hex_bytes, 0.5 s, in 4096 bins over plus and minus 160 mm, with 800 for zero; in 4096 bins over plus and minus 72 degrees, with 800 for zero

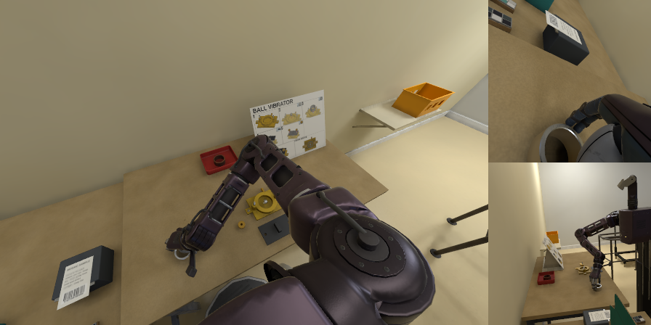R -208 613 143, 0 100 0, -98 0 19, 67, tips 12 -1 104, 20 79 106, 5 79 106, -8 34 55, -18 33 50. Base. Head -34 49. Camera 641, 0 75 66, 100 0 0

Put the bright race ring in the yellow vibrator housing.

80080080080080080086D8199757C37F47437F27FF7427DC8008007D88048007EC800800800800800
